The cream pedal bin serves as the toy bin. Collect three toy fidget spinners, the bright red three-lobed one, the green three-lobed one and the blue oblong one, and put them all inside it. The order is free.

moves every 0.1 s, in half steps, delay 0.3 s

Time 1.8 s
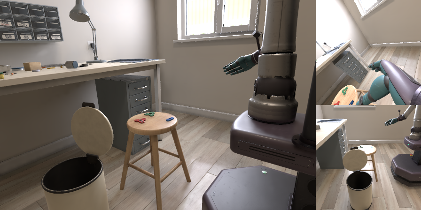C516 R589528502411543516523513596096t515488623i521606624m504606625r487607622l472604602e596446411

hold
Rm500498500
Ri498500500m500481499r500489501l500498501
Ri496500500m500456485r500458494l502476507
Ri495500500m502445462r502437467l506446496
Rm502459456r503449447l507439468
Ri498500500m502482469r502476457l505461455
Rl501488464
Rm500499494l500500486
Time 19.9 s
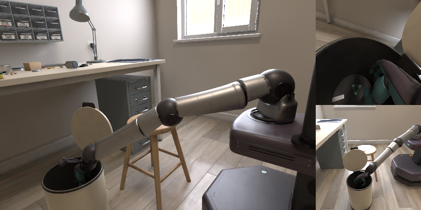C516 R402644429479596484448503586028t516517607i516576608m506544569r490542559l478541554e508552406

Rm500500501r500500502
R501494499m500500501
R503486497r500499501l500499501
R505474493501502501500r500499501
R511454488501504501500
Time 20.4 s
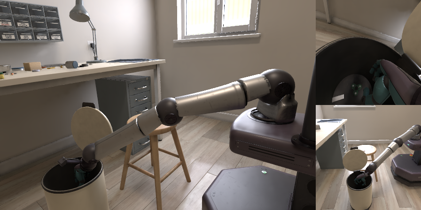C516 R402644429479596484448503586028t516517606i516577608m506544574r490541565l478540558e508551406

R517432483503506503500l501500501
R527408479504504507500
R536390474504502510500
R547378469508498515500
R557372468509492519500
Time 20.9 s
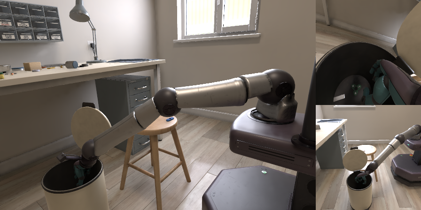C516 R404636427477596485450501587028t516517606i516577608m506544574r490540566l479539560e506542402

R567372470510488520500
R577372475511482525500
R585376481513478526500
R591380489512474529500
R600384502511472530500e576498363
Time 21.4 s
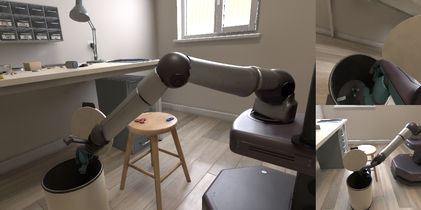C516 R413612420466593489447491584028t516517606i516577608m506544574r490540566l479539560e510513383

R604390515512468532500e568516384
R609400532511466530500e547522421
R612412548510466529500e522518462
R612428569506468524500e493512504
R609444587502470520500e465506545
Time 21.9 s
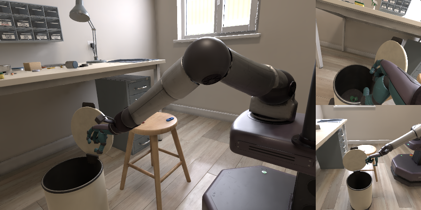C516 R431589420450586488435472571028t516517606i516577608m506544574r490540566l479539560e525506355

R604460603498474515500e444504579
R598474614495478510500e433504605
R589486622493484504500e431504628
R581492628489488499500e433510642
R574500632486490496500e440514649
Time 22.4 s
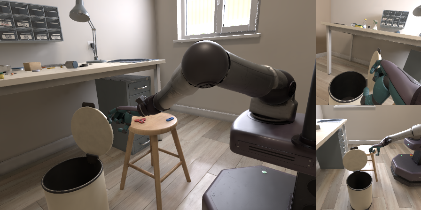C516 R452575435441578479427460556028t516517606i516577608m506544574r490540566l479539560e524508355

R568506635483494493500e451516656
R564510638484496490500e462520656
R558514641484498488500e474524654
R554518642482500486500e484528651
R550520640481504485500e495532648
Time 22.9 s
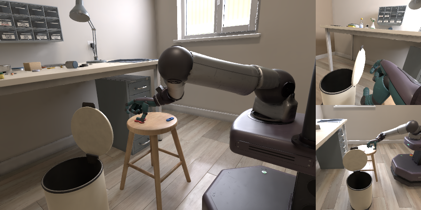C516 R467575460444576468423466554028t516517606i516577608m506544574r490540566l479539560e511510382

R547522640480506483500e504534641
R544524640480506480500
R539524634480508480500
R534524622483508481500
R526520602485508484500e527530597
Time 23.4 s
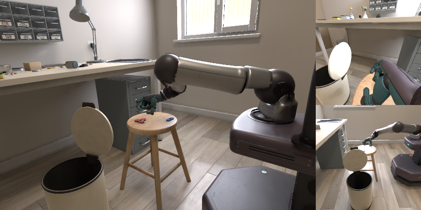C516 R477579488451577459421481558028t516517606i516577608m506544574r490540566l479539560e508515413

R522518582488506487500
R515512556492504491500
R511508536
R506504519497502497500
hold
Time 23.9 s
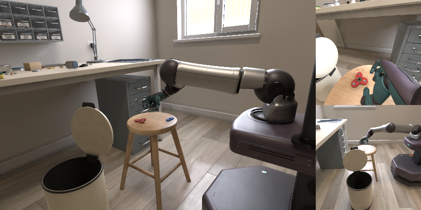C516 R483583510459577452422498562028t516517606i516577608m506544574r490540566l479539560e513521435

hold
R500498500
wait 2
R491504492506500498500
R480514483510500494500
R466524474515500490500
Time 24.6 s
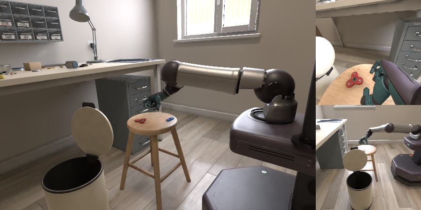C516 R484584513460577451423500563028t516517606i516577608m506544574r490540566l479539560e514522440

R459530469516500488500
R458538468516500488500e477524443
R462544469513500488500e479532446
R472544477509502492500
R481540485
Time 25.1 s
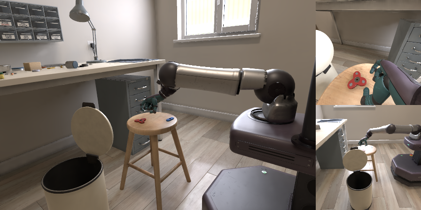C516 R478589509464583457423500563028t516517606i516577608m506544574r490540566l479539560e512523434

R491532492
R495522494
hold
hold
hold
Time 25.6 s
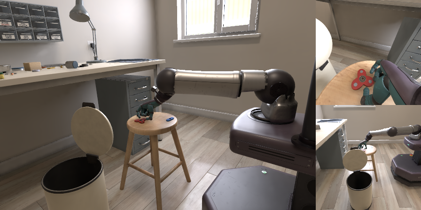C516 R474597506468586461423500564028t516517606i516577608m506544574r490540566l479539560e509528427

Rt501505500i500495500
R500502500
Ri501495500
Ri501495500
Ri501495500
Rt499501500i500495500
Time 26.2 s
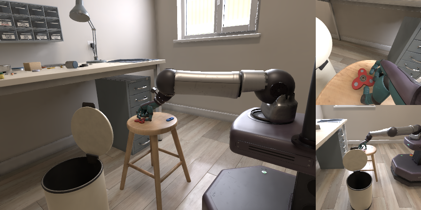C516 R473598506468586462423500564022t517521606i517573608m506544574r490540566l479539560e509529426

Rt499497500i500495500
Ri500495500
Ri501495500
R503502500i500495500
Rt499500500i500499499
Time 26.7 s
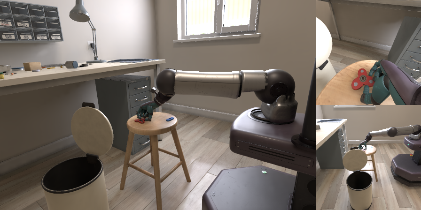C516 R473598506468586461423500564019t517521606i517566608m506544574r490540566l479539560e509529426

Rt499504499i500497498m500500498r500501498l500500498
Rt500508499i501494497m500500497r500500497l500500497
Rt499508499i501493497m500500497
Rt499508498i501491496m500500497r500500497l501500497
Rm500500497r500500497
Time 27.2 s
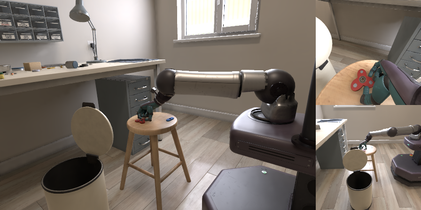C516 R473598506468586461423500564017t518521606i518563607m506544573r490540565l479539559e509529427

Ri502490496m500500497r500500497l501501498
R500502500m500500497r500500497l500500498
hold
R500500500m500500497r500501497l500500498
hold
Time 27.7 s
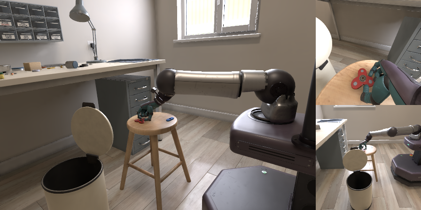C516 R473598506468586462423500564015t519524607i518565608m506544568r491540561l479540555e509529427

Rm500500497l500501498
Rm500501498r499501499
R501502499
hold
Rr500501499l500501499
hold
R501500499
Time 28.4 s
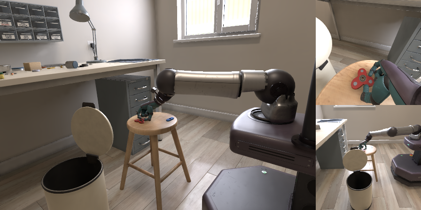C516 R473598506468586462423500564016t519524607i518565608m506545563r490542556l478541551e509529427

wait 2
R501498499
R501496499
R501492499
R502486496501498501500t497502497i501491496m500500499r500501499
R501474486504498504500t497500497i501494497r500501500
R500462473507498507500t498500498m500500501
R499450453509500513500i501493497l500500501
R498444432513500518500i501494498r500500501e488466420
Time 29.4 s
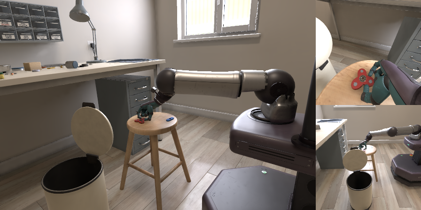C516 R473597506468586462423500564016t518524607i518565609m506545563r490542556l478541551e509528426

R497442406518498524500e488464393
R494444385522498528500e493464378
R491448369524498533500e500464361
R489454360524498533500t501503498i501494497e509470353
R486460357525500531500t501504498i501493497m500500499e520476351
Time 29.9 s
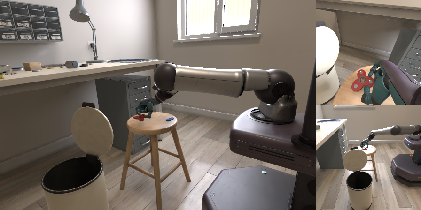C516 R473588496460586468423488563017t516522607i518564608m506545564r490543557l478541552e507522414

R482466356525500528500t501505498i501492497r499500499e531486345
R475472357524502527500t500505498i501491496l501500499e542492342
R469480356524502524500t499506497i501490495e555498342
R460488359524504521500i501489495e568504344
R450496362523508517500e582510345
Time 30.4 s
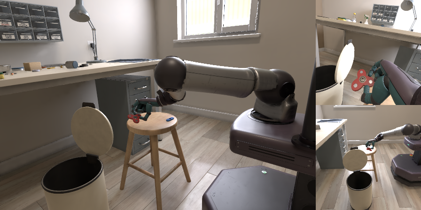C516 R469579469442579482428461558016t517523607i518564609m506545563r490543557l478541552e509516385

R436508370521512508500i502489495e588514361
R424520378517516501500t500503497i502492496e590516375
R409534394512520489500t499502497e577514405
R396548410507522481500t499501498i501493497
R389562432503526470500t499502498i501492496
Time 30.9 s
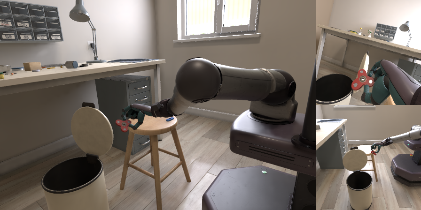C516 R460576441431573498437442552016t517524608i517565609m506545563r489543556l478541551e523517354

R385574452501526465500t500503498i501491496
R386584470497526460500t500504497
R389592486495524459500t500505497i502490495
R395598499494522457500t500506497i502489495
R402602510493516458500
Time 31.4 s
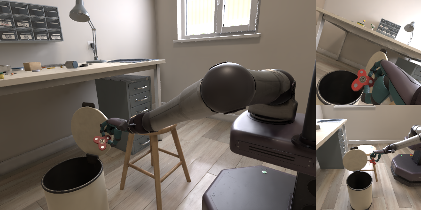C516 R439587425443581511438448558016t516523607i518564609m506545563r489543556l478541551e532519342

R408608517491512460500
R416612523491506463500i502489495
R426618525491500465500
R436620527490494471500
R449614524490490477500
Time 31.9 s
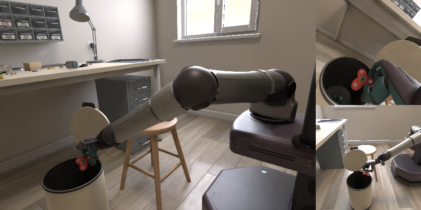C516 R419609424470595514434469569016t517524608i518565609m506545563r489543556l478541551e518522360

R462606523493486483500
R473588518492486488500
R484574515493486493500
R490552509495488497500
R495536507496490498500t499504496i501490495
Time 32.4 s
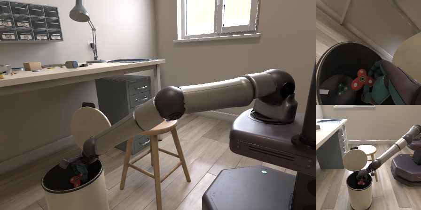C516 R407633429491599508428488568016t517524608i518565609m506545563r489543556l478541551e507540387

R498520504t499501497i501493496l500501500
Rt499500497i501494497
Ri501493497m500500501l500500501
Rt499501499r500500501
hold
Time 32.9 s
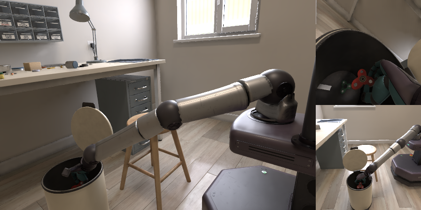C516 R405644431494600504422493562016t517524607i518565609m506545563r489543556l478542551e508552400

hold
Rt500501499i500497499
Rt500500499i500501500r500500499
Rt500498500i500502500
Rt498495501i500505500
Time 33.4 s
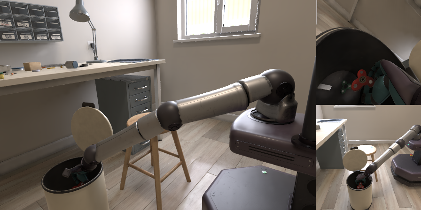C516 R405645431494600504422493562017t517522607i518564608m506545564r490543557l478542552e508553400

Rt499492502i499513499m500499503r500499502l500500501
Rt500497500i499511499m500499506
Ri499507499m500499507r500498506l501497504
Rm500500506r500500504l501499503
Rm500500504r500499503l501497504
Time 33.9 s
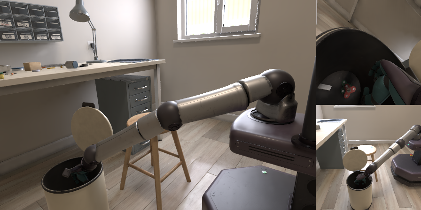C516 R405645431494600504422493562025t515517607i517570608m506544565r490542557l478542552e508553400

Rm500500503r500500502l501499503
R501496499r500500502
Rr500500502
R501490499503500500500r500500502l500500501
R503480497507498499500l500500501
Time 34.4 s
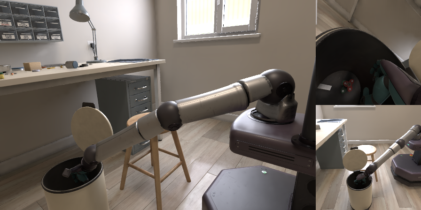C516 R405645431494600504422493562028t516517607i516577607m506543574r490541563l479538557e508553400

R505462493511496498500r500500502
R509440489519494497500l500501501
R515418484526492496500
R521394479533488498500
R530376476535486501500
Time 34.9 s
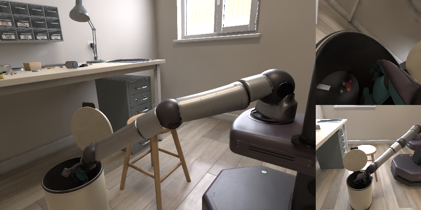C516 R405642431495600508421491561028t516517607i516577607m506543574r490541566l479538559e507550398

R538364477538484504500
R549360480536482508500
R560360484535478512500
R574366490529476517500
R588372497523476523500
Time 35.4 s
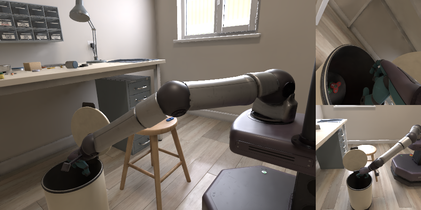C516 R410620427493595529416478550028t516517607i516577607m506543574r490541566l478539560e509532378

R602382506515474526500
R614392517507474529500
R624408532498474531500
R630422545489476533500e538494458
R635438556482478532500e512492489
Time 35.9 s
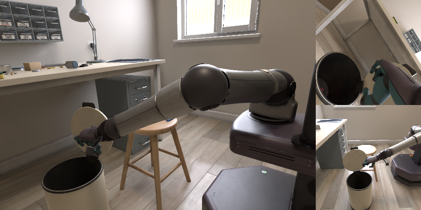C516 R425594426473587542414459530028t516517607i516577607m506543574r490541566l478539560e523520352

R638452568476480530500
R637466576472484525500
R635478583469486522500e438478587
R632488589465490518500e427484610
R627494596462492515500e418492634
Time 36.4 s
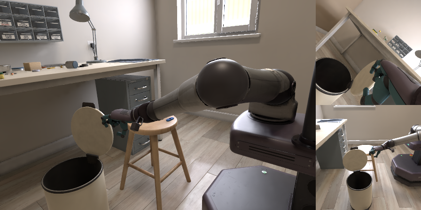C516 R450579436449581528420443521028t516517607i516577607m506543574r490541566l478539560e530517344

R624500601458496510500e420496657
R621504607457498506500e426502675
R617508611457500500500e438508683
R612508612458502497500e455514687
R609510614458504495500e470518687
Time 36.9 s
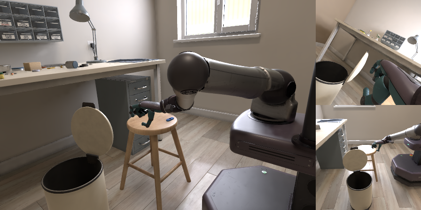C516 R474577453439579506425441530028t516517607i516577607m506543574r490541566l478539560e517513365

R606510614458504492500e486520683
R603510617458506489500e501522676
R600512619458508486500e520506677
R599514621459510483500e540470672
R597514622460512479500e559454667
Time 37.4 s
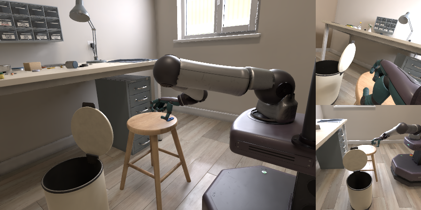C516 R496579475441579484425454547028t516517607i516577607m506543574r490541566l478539560e507516402

R592512619462510478500e570450652
R584510613465510475500e566470626
R572510599469510477500e555494601
R557508583476508479500e542508575
R544506562483508483500e529518554
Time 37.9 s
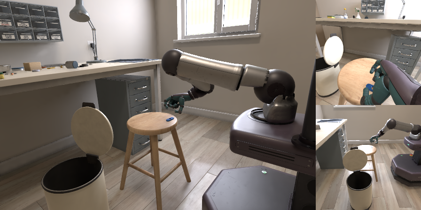C516 R515582498450579464424480562028t516517607i516577607m506543574r490541566l478539560e515512436

R529504541488506489500e519514534
R518502524
hold
hold
hold
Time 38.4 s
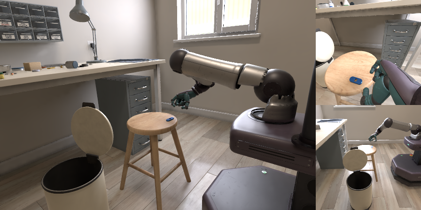C516 R525584512457578455426499568028t516517607i516577607m506543574r490541566l478539560e524512452

R500498500
hold
R499500499t500504500i500496500
R491504492503500497500t500505499i500496499m500500499r500500499l501500499
R483510483506500495500t500504500i500497500m500500501l501500500
R470516473508500491500t500504499i500496499m500500499l500500499
R462522467509500489500t501500500i500499501m500500501l500500501
R453528462513500488500t500502499i500496499m500500499l500500499
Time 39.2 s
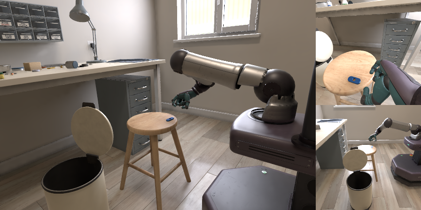C516 R525584513458579455427500568023t516521606i517573607m506543574r490541566l479539559e523513452

R450534459513500488500t500499500i500501500m500500501r500500501l500500501e456512426
R453538462512500489500i500501500
R462540467509500492500t500498501
R473538479506500495500
R484534485
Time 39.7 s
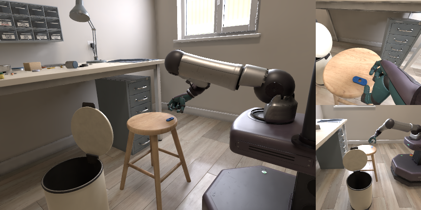C516 R518589507463584460427500568019t517523606i517570607m506543574r490541566l479539559e517513442

R491526490
R495518494
hold
hold
hold
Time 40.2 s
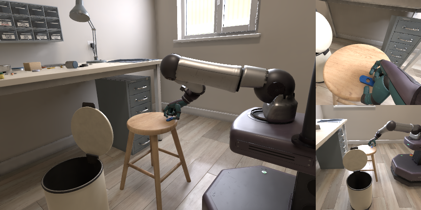C516 R512597502467587464427500568021t516521607i517572607m506543575r490541566l478539560e513516435

Rt501505500i501495501
R500502500
Ri500495500
Rt500503500i500495500
R501502499i500495500
Rt500502500i501495500
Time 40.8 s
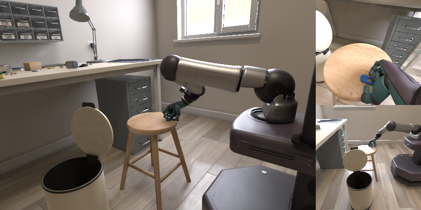C516 R512598502467587464427500568017t517524606i518568608m506543575r490541566l478539560e513517435

Rt500503500i501495500
Rt499501500i500499500
Rt499502499i500497499m500500499r500500499l501500499
Rt500505498i501494497m500500497r500500497l501500497
Rt500508497i501492496
